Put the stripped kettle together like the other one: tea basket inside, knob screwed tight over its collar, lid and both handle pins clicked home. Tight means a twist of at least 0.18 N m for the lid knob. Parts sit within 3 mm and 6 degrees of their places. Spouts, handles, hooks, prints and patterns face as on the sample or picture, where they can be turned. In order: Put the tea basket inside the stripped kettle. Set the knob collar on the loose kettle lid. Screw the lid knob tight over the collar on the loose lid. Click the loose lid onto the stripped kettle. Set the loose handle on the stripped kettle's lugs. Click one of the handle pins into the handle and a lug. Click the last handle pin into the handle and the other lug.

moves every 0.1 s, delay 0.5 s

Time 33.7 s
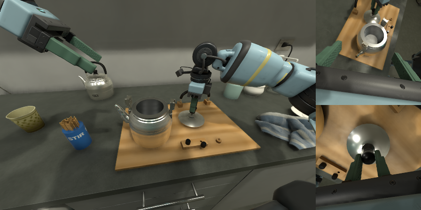C533 R537568345500600499548501588027e602531309 L460516325567570523532500405110e384514258 E485534

R500504500500524500500
R500504500501538501500
R500504500501548501500e502495498
R500504500501552501500
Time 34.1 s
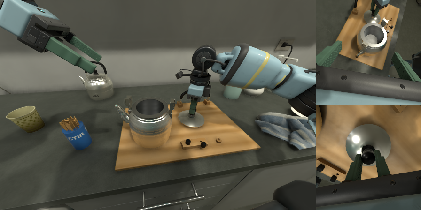C533 R538570345500600499548501588027e602532309 L460516325567570523532500405110e384514258 E485534

R500504500500553500500
R500504500500553500500
R500504500501554500500
R500504500501554500500e501497499
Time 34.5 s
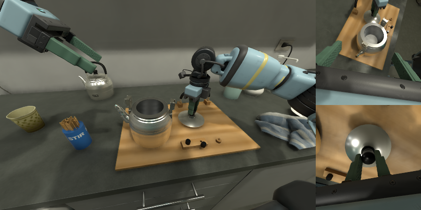C533 R537571345500600500580500560027e603531309 L460516325567570523532500405110e384515258 E485534

R500504500501554500500e501495499
R500504500501553500500e501496499
R500504500501553500500e501496498 Le500501500
R500504500501553500500e500494498
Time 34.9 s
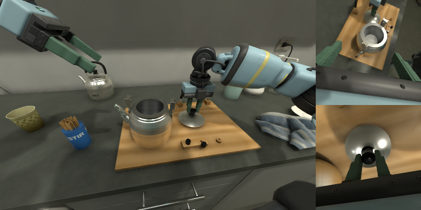C533 R538571345500600499599500486027e603529309 L460515325567570523532500405110e384514258 E485534

R500504501502552500500
R500504501502544500500
R500504501502533500500
R500504501501519500500
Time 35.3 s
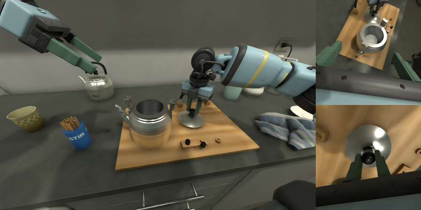C533 R538572346500600499560499420027e603528309 L460516326567570523532500405110e384515258 E485534

hold
hold
R500502500502500500510
R500500500502498500500
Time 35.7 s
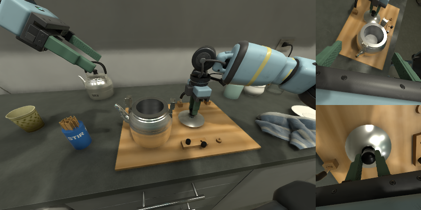C533 R538571345500600498496498400027e603525308 L460515325567570523532500405110e384514258 E485534

R500498500501487500500
R500498500500473500500
R500500500499458499500
R500500500499447499500e500503501
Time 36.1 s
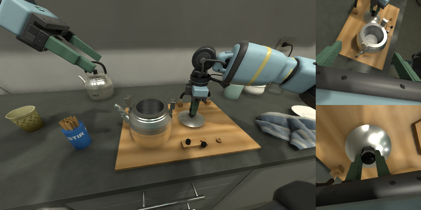C533 R538571345500600498485498401029e603525307 L460515325567570523532500405110e384514258 E485534

R499500500499442500500
R500500500499441500500
R500501500499441500500
R500500500500441500500e501503501
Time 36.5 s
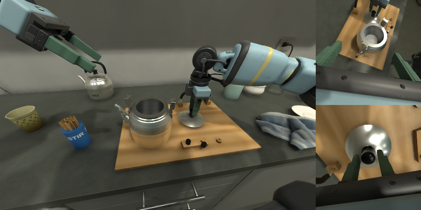C533 R538570345499600499505500400037e603526307 L460515325567570523532500405110e384514257 E485534

R500500500500441500500
R500500500499441500500
R500501500499442499500
R500501500499441500500
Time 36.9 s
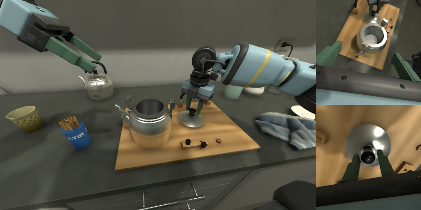C533 R538571345500600499577499436037e603528308 L460516325567570523532500405110e384514257 E485534

R500500500499441500500e501502500
R500500500499441500500
R499500500499441500500
R499500500499441500500
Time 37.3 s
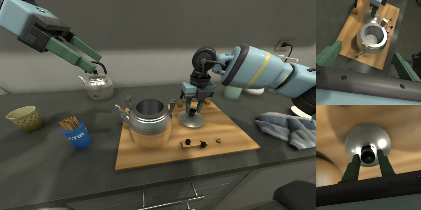C533 R538571345500600499596500529037e603531309 L460516325567570523532500405110e384514258 E485534

R500500500500441500500
R500500500500441500500e499502501
R500501500499441500500
R500500500499441500500
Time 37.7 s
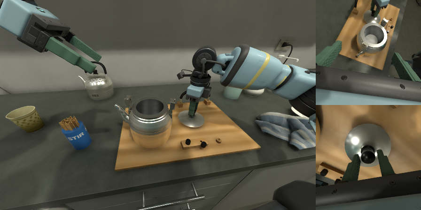C533 R538571345500600499538501592037e603533310 L460515325567570523532500405110e384514257 E485534

R500500500499442499500
R500500500499441499500e499502501
R500501500499441500500
R500500500499441500500
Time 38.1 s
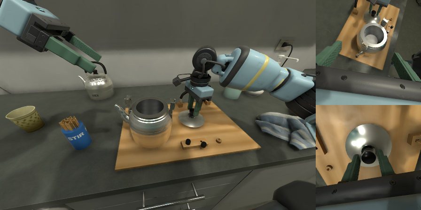C533 R537571345500600500453500588037e602535310 L460515325567570523532500405110e384514257 E485534

R500500500500441500500
R500500500500443500500e500501500
R500501500499452500500
R500500500499464500462
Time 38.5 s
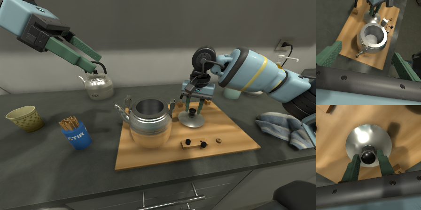C533 R538571345500600499405500531037e602536310 L460515325567570523532500405110e384514257 E485534

R500501500500480500500
R500499500500493500500
hold
R500500500500503500500
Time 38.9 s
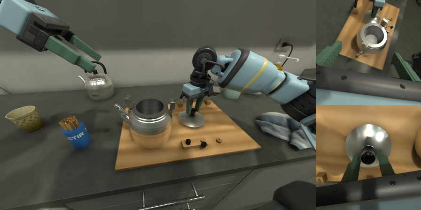C533 R538571345500600500420500440037e602537311 L460515325567570523532500405110e384514257 E485534

R500503500500514500500
R500505500500527500500
R500504500501542500500e502494498
R500504500501554500500e503486496
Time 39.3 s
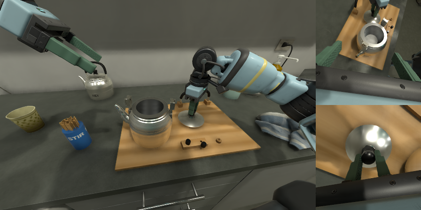C533 R538571345499600499438499422028e602538311 L460516325567570523532500405110e384514257 E485534

R501504500501559500500e502489497
R501504500501559500500e502495498
R501504500501560499500e501498499
R501504500501560499500e500495499
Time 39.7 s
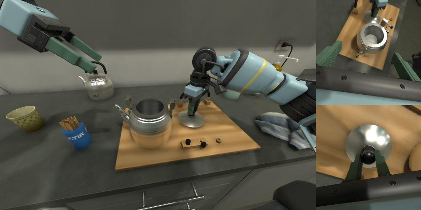C533 R538571345499600499418499442027e602537311 L460516325567570523532500405110e384514258 E485534

R501504501501560500500
R501504500501560500500
R501504500501560500500
R501504500501560500500e502496498
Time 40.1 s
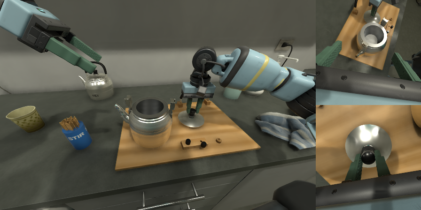C533 R538571345499600500403499524027e603533310 L460516325567570523532500405110e384514258 E485534

R501504501501560500500e501494498
R500504501501559500500e500495499
R500504501501560500500e500496500
R500504500502560499500e500497499
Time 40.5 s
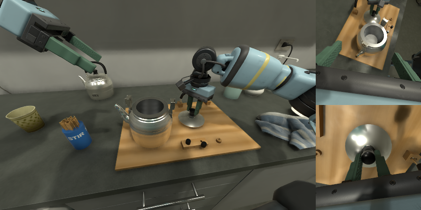C533 R538571345500600499447500585027e603532309 L460515325567570523532500405110e384514258 E485534

R500504500502559499500e501496499
R500504501501559499500e501495498 Le500499499
R501505501501560500500e501495498
R501504500501560499500e501496498
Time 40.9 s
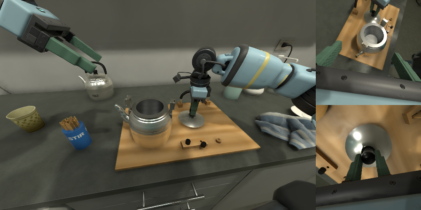C533 R538571345499600499531502595027e603530309 L460516325567570523532500405110e384514258 E485534

R500504500501560499500e499495499
R500504501501559499500e499495499
R500504501501559499500e500494498
R500504500501560499500e498494499
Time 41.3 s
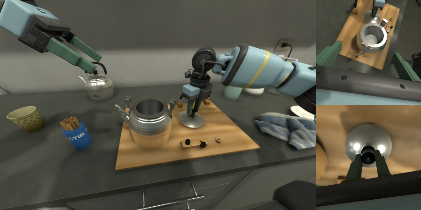C533 R537571345499600499597501526027e603527308 L460516325567570523532500405110e384514258 E485534

R500504500501560499500e498494499
R500504500500558499500
R500504501500549500500
R500504501500536500500 L500501501
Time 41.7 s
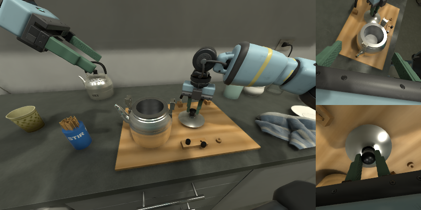C533 R537571345499600499587501451027e603526307 L460515325567570523532500405110e384514257 E485534

R500504501500520499500
R501504501500508499500
hold
hold
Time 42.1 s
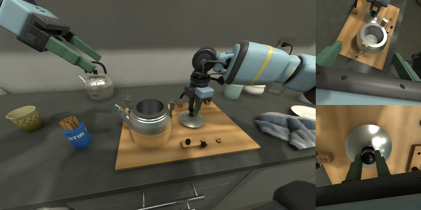C533 R537571345499600499510500401027e603523307 L460515325567570523532500405110e384514257 E485534

R500501500500500500510
R500500500500498500509
R500499500500487500500
R500499499500473499500
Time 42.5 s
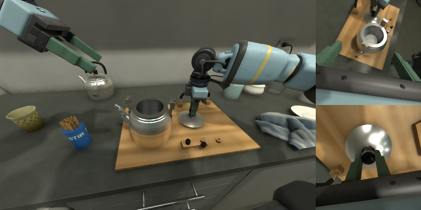C533 R537571345500600499485499401027e603522307 L460516325567570523532500405110e384514257 E485534

R500500499500458499500e500503501
R500500500499447500500
R500500501499442500500
R500500501499441500500e500503501
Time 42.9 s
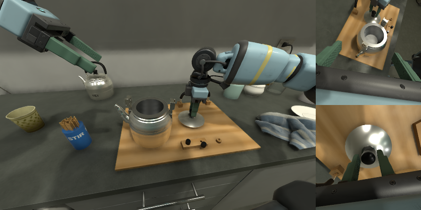C533 R537571345499600499488499401036e603522306 L460516325567570523532500405110e384514257 E485534

R500501500499441500500
R499500499499441500500
R500501499499441499500
R500500500500441500500
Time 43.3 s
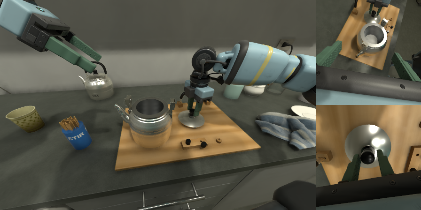C533 R537571344500600499543499410036e603524307 L460515325567570523532500405110e384514257 E485534

R500500501499441500500e501505501
R500500500499441500500
R499500500499441500500
R500501500499441500500e500503501
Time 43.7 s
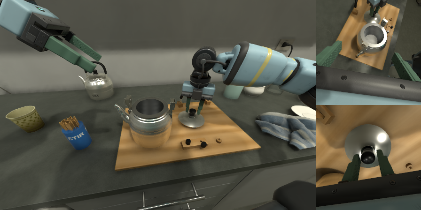C533 R537571345500600499599500486036e603527308 L460515325567570523532500405110e384514257 E485534

R500500500500441500500
R500500500500440500500
R500501500499441499500
R500501500499441499500
